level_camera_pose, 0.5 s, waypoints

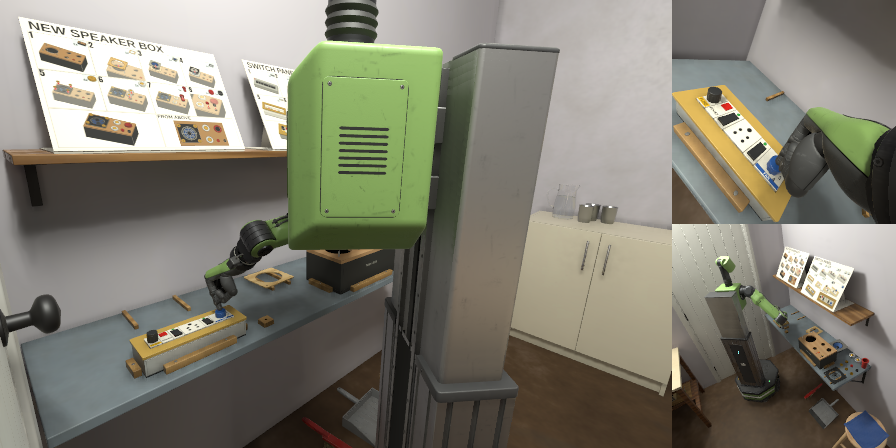R -284 428 796, -4 100 -1, -90 -3 44, 0, tips 21 44 80, 18 45 124, 7 43 75, -10 40 66. Base. Camera 1271, 1 25 97, 100 -3 0
R429607449496600499410497544000t500500500i500500500m500500500r500500500 B500500500

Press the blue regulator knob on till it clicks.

R428610449496600499410497544000i498507503m500500501
